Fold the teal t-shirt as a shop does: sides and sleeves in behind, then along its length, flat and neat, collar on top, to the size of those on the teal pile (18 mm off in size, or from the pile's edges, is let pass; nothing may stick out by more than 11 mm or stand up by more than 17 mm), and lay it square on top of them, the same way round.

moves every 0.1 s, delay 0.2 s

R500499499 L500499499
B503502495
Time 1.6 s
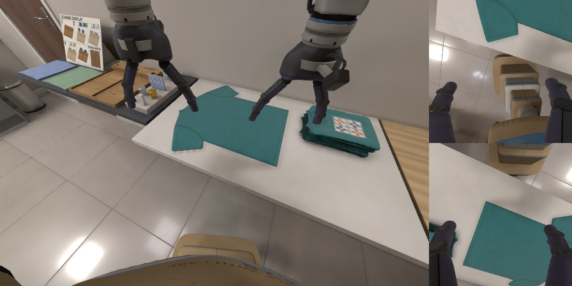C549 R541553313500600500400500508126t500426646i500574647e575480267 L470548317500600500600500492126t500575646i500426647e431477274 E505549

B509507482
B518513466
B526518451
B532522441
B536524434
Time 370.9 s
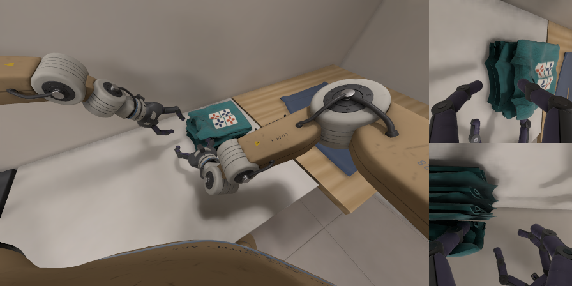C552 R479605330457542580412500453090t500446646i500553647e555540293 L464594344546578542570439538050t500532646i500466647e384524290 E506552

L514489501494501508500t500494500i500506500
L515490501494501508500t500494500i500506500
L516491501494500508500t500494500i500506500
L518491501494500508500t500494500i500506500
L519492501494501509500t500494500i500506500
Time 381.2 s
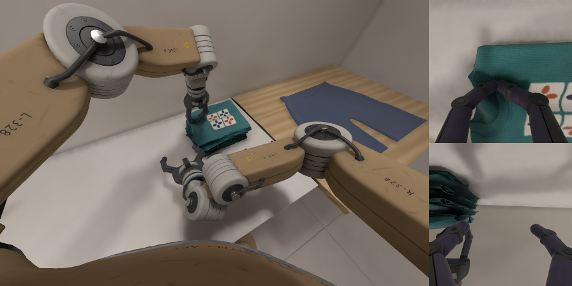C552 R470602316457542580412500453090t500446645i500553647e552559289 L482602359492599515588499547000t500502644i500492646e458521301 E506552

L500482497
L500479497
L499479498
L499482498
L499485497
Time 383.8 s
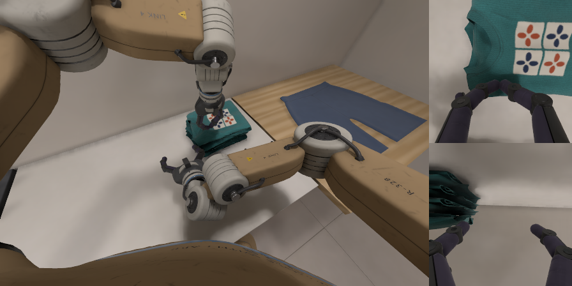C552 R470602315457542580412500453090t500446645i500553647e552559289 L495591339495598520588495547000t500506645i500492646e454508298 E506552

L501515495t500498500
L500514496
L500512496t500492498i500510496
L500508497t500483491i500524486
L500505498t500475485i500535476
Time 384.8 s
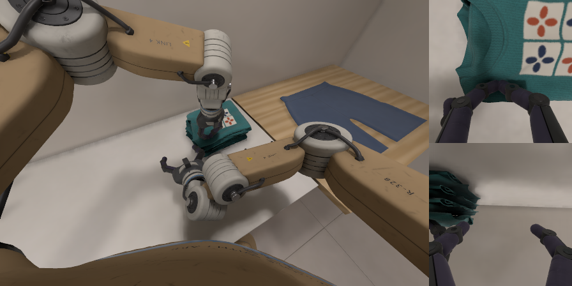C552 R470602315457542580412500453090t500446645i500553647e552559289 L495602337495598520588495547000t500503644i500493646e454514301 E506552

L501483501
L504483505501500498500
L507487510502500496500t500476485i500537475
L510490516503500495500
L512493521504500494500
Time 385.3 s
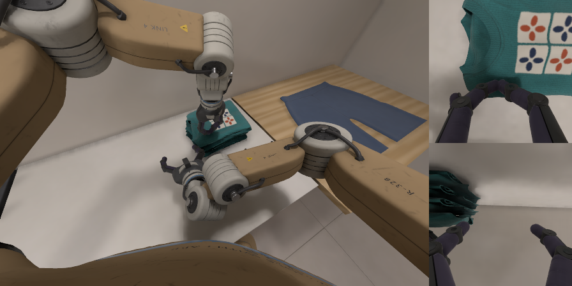C552 R470601315457542580412500453090t500446645i500553647e552559289 L496595338496598520588494547000t500502645i500492646e453510300 E506552

L514496523505500493500t500477485
L513499522504500493500
L511501519504500493500t500478485i500536475
L509501515503500495500t500484489i500529482
L505500508502500497500t500490493i500520489
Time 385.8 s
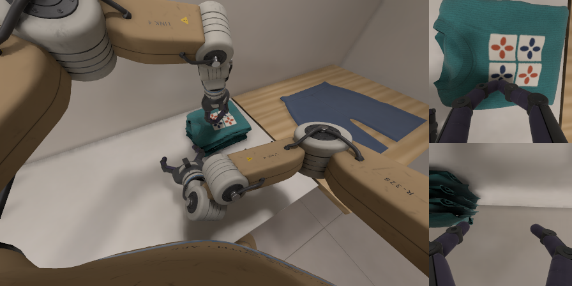C552 R470602315457542580412500453090t500446645i500553647e552559289 L503592349507596526587481546000t500502645i500492646e455512300 E506552

Lt500497497i500510495
Lt500502500i500502499
hold
hold
Lt500499499i500502499
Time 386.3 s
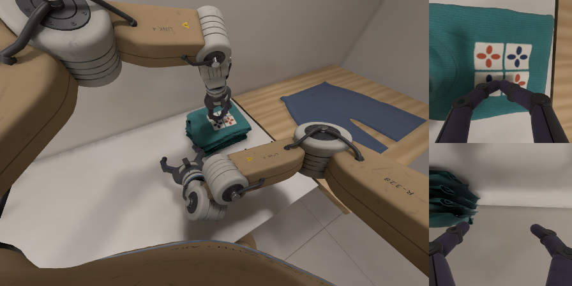C552 R470602315457542580412500453090t500446645i500553647e552559289 L506593354512595529585475546000t500505645i500493646e455514300 E506552

L500499499
hold
hold
L500498499
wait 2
L500506498i500503499
L500512498t500498500
L500514499
L500513499
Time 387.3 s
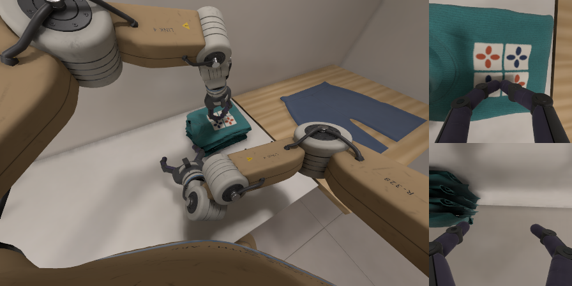C552 R470602315457542580412500453090t500446645i500553647e552559289 L506594354512595529585475546000t500506644i500492646e455515301 E506552

L500508498t500488495i500516492
L500505498t500479488i500529481
L500502498t500475485i500535476
hold
L500495499
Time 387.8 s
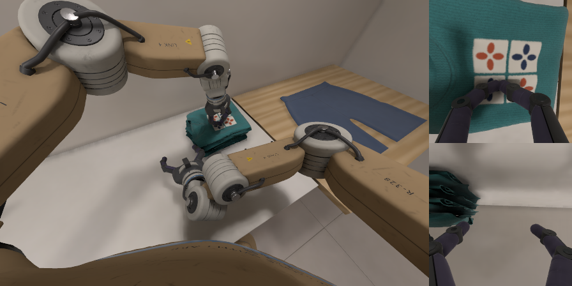C552 R470602315457542580412500453090t500446645i500553647e552559289 L506600354512595529585475546000t500504644i500493646e456519302 E506552

L500490499i500535476
L501486499t500476486
L502485500501500499500
L507486502502500496500i500536476
L512489505503500494500t500476485
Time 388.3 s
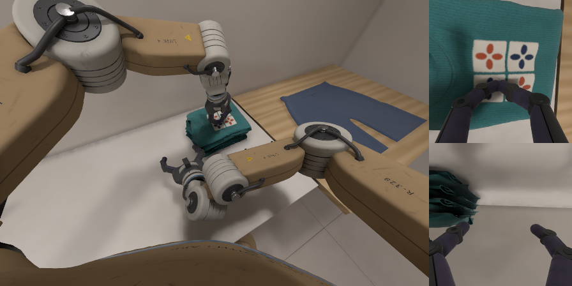C552 R470602315457542580412500453090t500446645i500553647e552559289 L506598354512595529585475546000t500503644i500493646e456517301 E506552

L517495507505500491500
L520499508506500490500t500477485i500537475
L519502508505500490500
L516505506504500491500
L510509503503500495500t500483489i500530482
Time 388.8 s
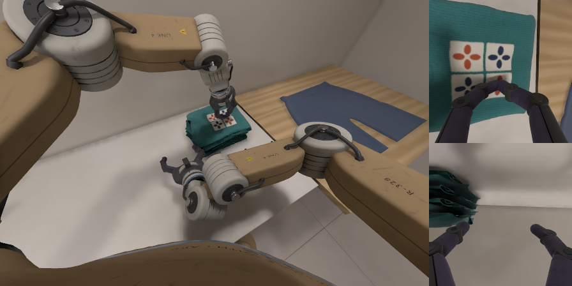C552 R470602315457542580412500453090t500446645i500553647e552559289 L513594358523591535582462544000t500502645i500492646e454517302 E506552

L504512500t500490494i500521489
L501511499t500496497i500511495
L500508499t500487492i500523487
L499504499t500477485i500534476
L499500498t500476485i500536475
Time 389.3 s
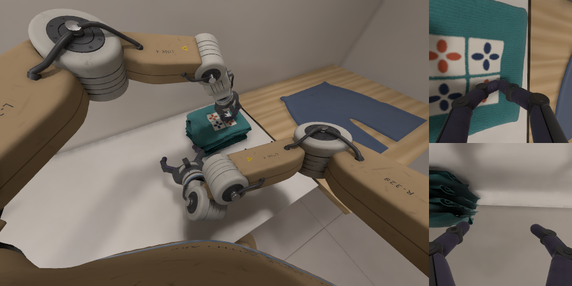C552 R470602315457542580412500453090t500446645i500553647e552559289 L518599360530587539578454542000t500504645i500492646e453523303 E506552

L500495498i500535476
L500490499
L500486500i500536476
L498484501t500476486
L495485507500500499500
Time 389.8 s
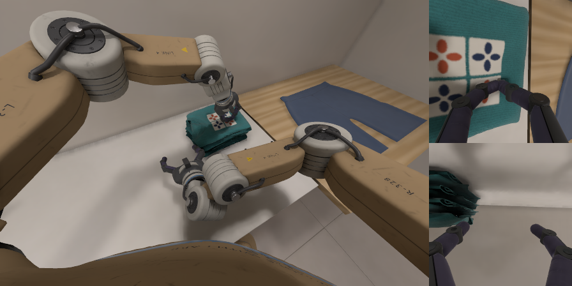C552 R470602315457542580412500453090t500446645i500553647e552559289 L518599360530587539578454542000t500503644i500493646e453522303 E506552

L491487513
L487490519500501499500i500537475
L485492522499501498500t500478485i500536475
L484496522t500484489i500529482
L486500518500501499500t500490493i500520489
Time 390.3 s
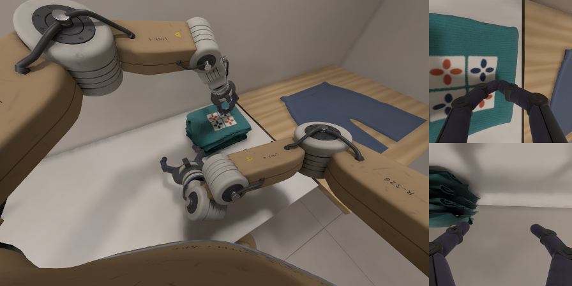C552 R470602315457542580412500453090t500446645i500553647e552559289 L515592366532587538578453542000t500502645i500492646e452520303 E506552

L493500509t500497497i500511495
L498499502t500502500i500502499
hold
Lt500501499
L500499496t500500499i500502499
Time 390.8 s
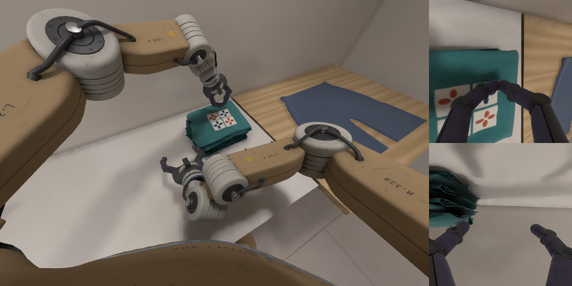C552 R470602315457542580412500453090t500446645i500553647e552559289 L509592374534586537578452541000t500505644i500493646e452522304 E506552

L505498490
L510496483t500495498i500508496
L514496477501499500500t500485492i500521487
L517496473t500503501i500499501
L519497470i500498502
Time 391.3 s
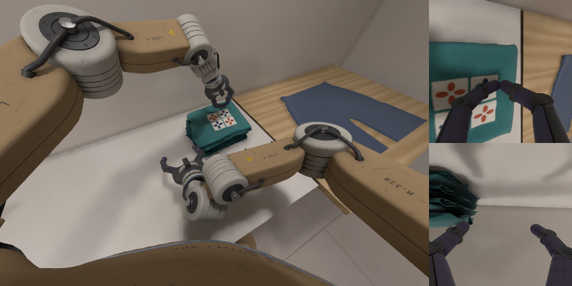C552 R470602315457542580412500453090t500446645i500553647e552559289 L512591371534586537578452541000t500506644i500493646e451521303 E506552

L520500469500500501500t500505502i500497502
L519503470t500502501i500500501
L517507473501499501500i500501500
L512511480t500502500i500502499
L508515487t500491495i500517491
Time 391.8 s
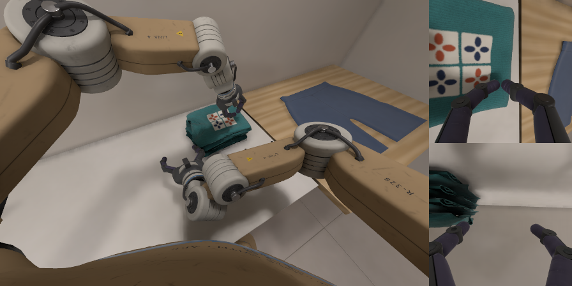C552 R470602315457542580412500453090t500446645i500553647e552559289 L521591356533586539577452541002t500510645i500491647e452518303 E506552

L504514493t500481489i500529481
L501511497t500477486i500532477
L499508499t500483491i500524485
L499506499t500479488i500530479
L500504499
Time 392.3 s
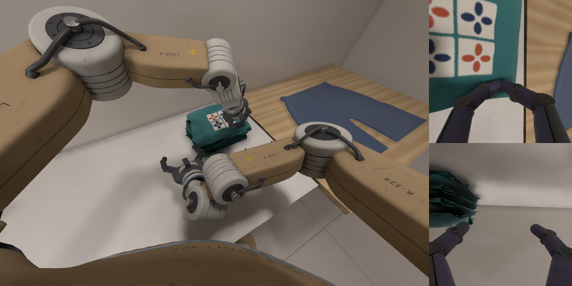C552 R470602315457542580412500453090t500446645i500553647e552559289 L525599350532586540577452542000t500507643i500497644e455522302 E506552

L500502499
Lt500478488i500531479
hold
hold
L500500499
L500501499
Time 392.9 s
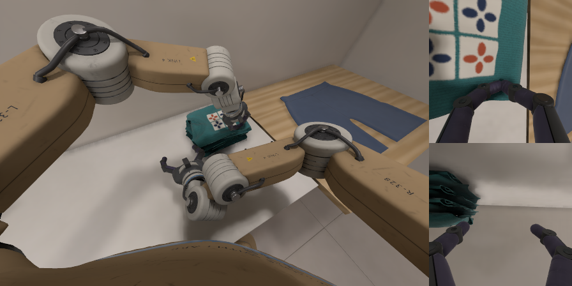C552 R470602315457542580412500453090t500446645i500553647e552559289 L525601350532586540577452542000t500506644i500497644e455523303 E506552

hold
L501500499
L502499500
L502499501
L502499501
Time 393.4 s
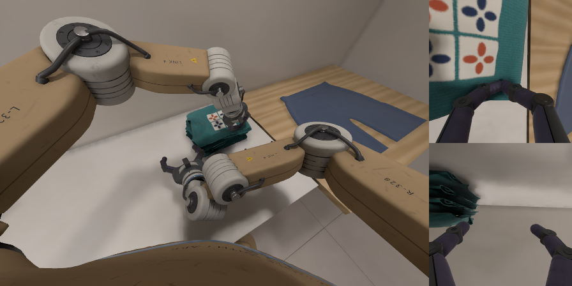C552 R470602315457542580412500453090t500446645i500553647e552559289 L526602351532586540577452542000t500506644i500496644e455524303 E506552

L502499501
hold
L501499500
hold
hold
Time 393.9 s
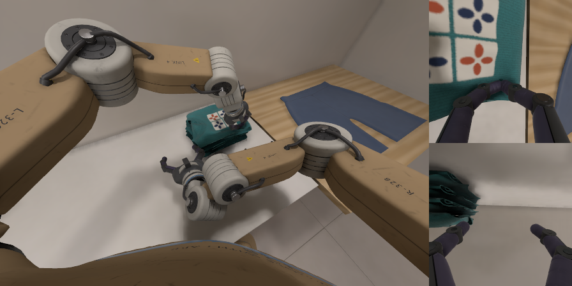C552 R470602315457542580412500453090t500446645i500553647e552559289 L527602352532586540577452542000t500506644i500496644e457524302 E506552

hold
L501499499
L502499500
L502499501
L502499501
L502499500
L502499500
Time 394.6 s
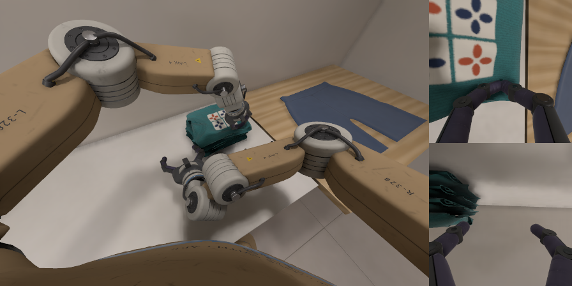C552 R470602315457542580412500453090t500446645i500553647e552559289 L527602352532586540577452542000t500506644i500496644e458525302 E506552

hold
L501499499
L501497499
L501494499
L500489498
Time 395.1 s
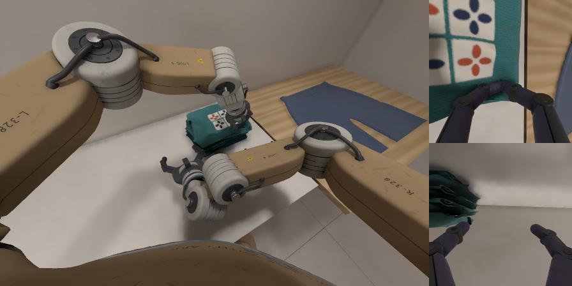C552 R470602315457542580412500453090t500446645i500553647e552559289 L528602353532586540577452542000t500506644i500496644e459525302 E506552

L498485498i500532478
L495481498
L492479498
L488479498
L486480498
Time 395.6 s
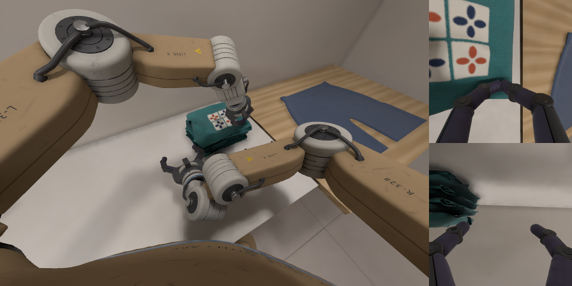C552 R470602315457542580412500453090t500446645i500553647e552559289 L527596352532586540577452541000t500506644i500496644e457521301 E506552

L491487499
hold
L500498499
Lt500485491i500525484
Lt500491495i500516491
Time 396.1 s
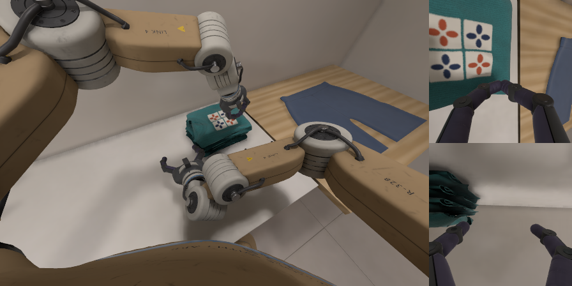C552 R470602315457542580412500453090t500446645i500553647e552559289 L523589352532586540577452542000t500506644i500496644e452516302 E506552

Re504501501 Lt500498499i500506497
Re509504501 Lt500503500i500498500
Re511504501
Re509502501 Lt500502500i500499500
Re508501501 Lt500496498i500506497
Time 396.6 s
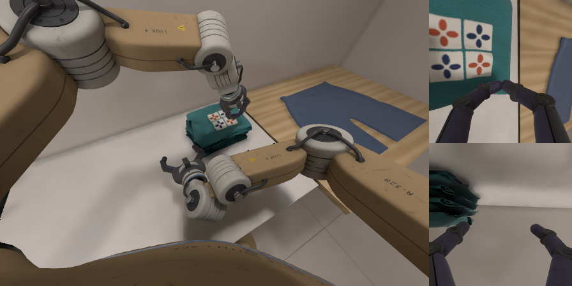C552 R470601315457542580412500453090t500446645i500553647e554560289 L523588352532586540577452542000t500509644i500495645e452516302 E506552

Lt500486493i500520489
Re506502500 Lt500478487i500530479
R502495498t500490501i500511500 L498497499t500484491i500524484
R506489496t500482501i500520500 L496492499500500501500t500514507i500492505
R511485494t500484501i500519500 L493487500499500503500t500553508i500451509
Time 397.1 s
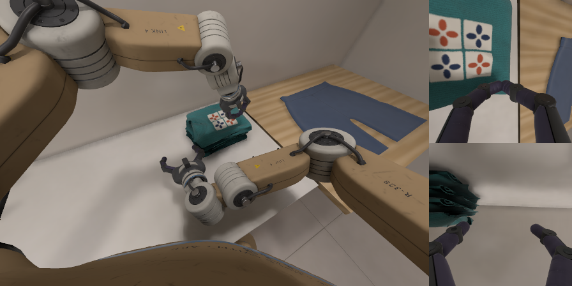C552 R470601315457542580412500453091t500446646i500553647e558563289 L523588352532586540577452542000t500507643i500497643e452516302 E506552

R518484493t500491500 L491484500499500504500t500567503i500432506
R524485492t500495499e523499502 L489483501499500504500t500553495i500436498
R528488493e527495503 L486483502499499504500t500525493
R532491494 L483483502498499505500t500507497i500487495
R534494494 L480484502498499505500t500501499i500496497
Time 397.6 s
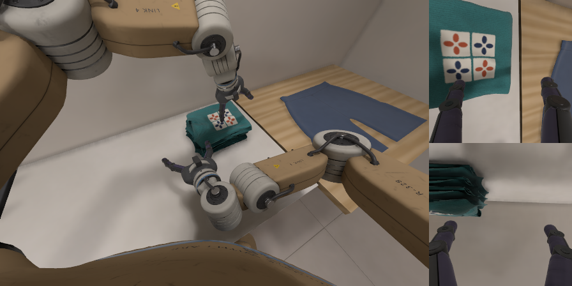C552 R480594312457542580412500453126t500426646i500574647e566565289 L518582353527588538580457542126t500573648i500431650e452511300 E506552

R536496495 L479484503498500505500i500497498
R536498495 L478485503498500505500t500499500i500499498
R535499495 L478487503499500505500i500498498
R534500496500500499500 L478489504499500505500t500499500i500497497
R533502496 L479490504499499505500
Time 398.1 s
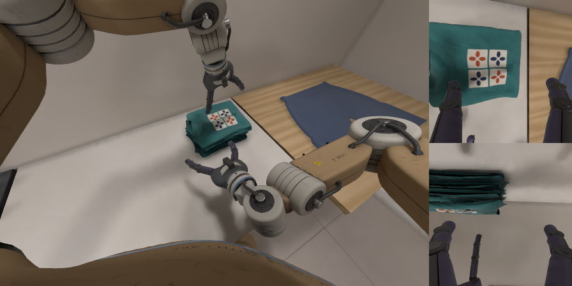C552 R499592310457541580412500453126t500425646i500574647e582557291 L507574355519591536583466544126t500576646i500429650e450505298 E506552

R530503496e515469500 L481492503499499505500t500499500
R525502497 L483493502499500504500
R518502499 L487495501499500502500
R503503493498499501500e484471505 L491497500499499501500
R497505490497498502500e436430507 L493497500500499502500
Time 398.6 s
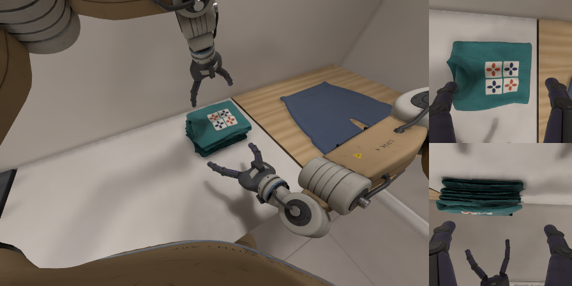C552 R514592308456541580412500452126t500425646i500574647e591541292 L497570358512593534585473545126t500575646i500426647e448502297 E506552

R509502502500501499500e415413496 L493497499
R515498509502503497500e445444489
R509497505e486481494
Re501497499
R502500500500501499500
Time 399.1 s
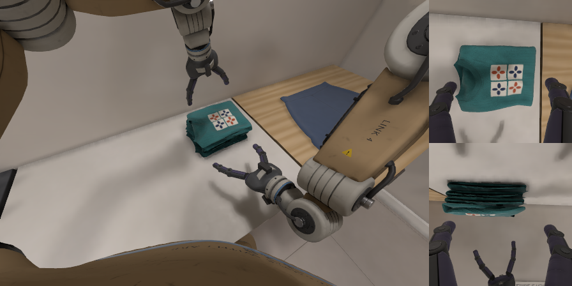C552 R518594308456541580412500452126t500425646i500574647e566513291 L494569358510594534585475546126t500575646i500426647e448501297 E506552

hold
hold
hold
hold
hold
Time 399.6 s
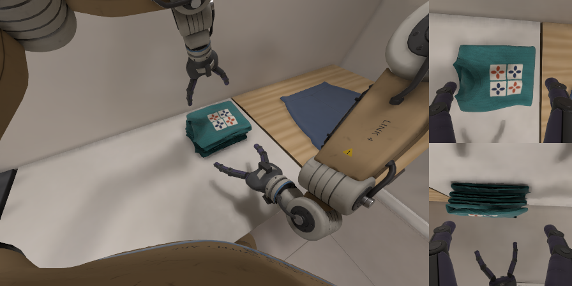C552 R518594308457542580412500453126t500425646i500574647e566513291 L494569358510594534585475546126t500575646i500426647e448501297 E506552

hold
hold
hold
hold
hold
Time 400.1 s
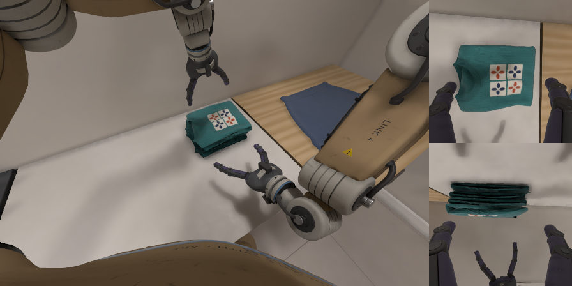C552 R518594308457542580412500453126t500425646i500574647e566513291 L494569358510594534585475546126t500575646i500426647e448501297 E506552

hold
